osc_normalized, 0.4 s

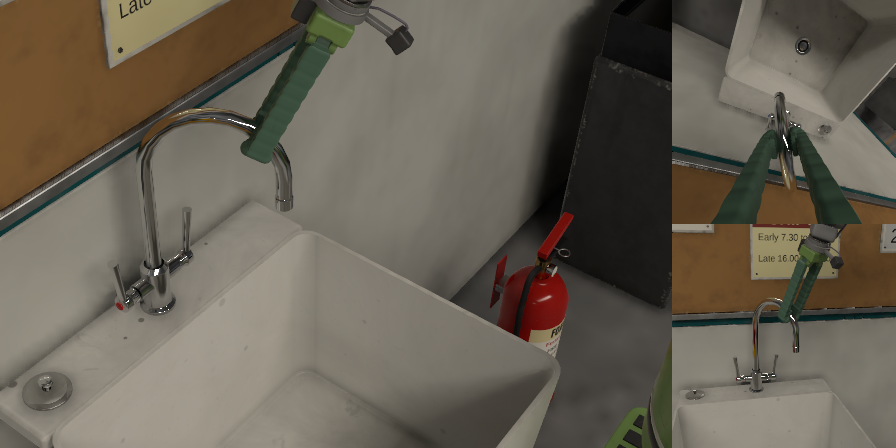R 210 -714 1180, 24 -36 -90, 83 55 0, 20. Camera 1077 23 2008, -62 -44 -65, -60 80 3

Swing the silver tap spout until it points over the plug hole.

[0.243, 0.115, -0.004, 0.007, 0.004, -0.425, 0.74]
